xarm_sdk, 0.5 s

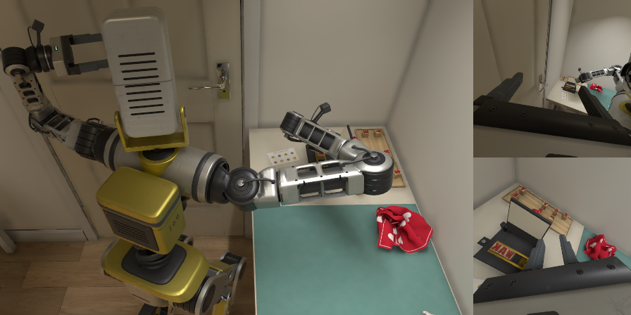R 421 -391 132, 44 -67 -60, -45 -74 50, 30. L 215 267 444, 70 -71 -7, -71 -69 -12, 110. Base. Camera -474 -446 974, 63 29 -72, 40 -92 -2
right.set_servo_cartesian([421.3, -391.4, 131.6, 140.6, -38.6, -3.9])
right.set_gripper_position(230)
left.set_servo_cartesian([214.9, 267.3, 444.3, -120.9, -82.2, -104.5])
left.set_gripper_position(850)
base.move(0.0, 0.0, 0.0)

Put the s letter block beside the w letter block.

right.set_servo_cartesian([432.3, -448.4, 121.3, 131.2, -7.6, 34.0])
left.set_servo_cartesian([215.0, 267.3, 444.5, -121.1, -82.2, -104.3])
base.move(-0.1, 0.0, 0.0)
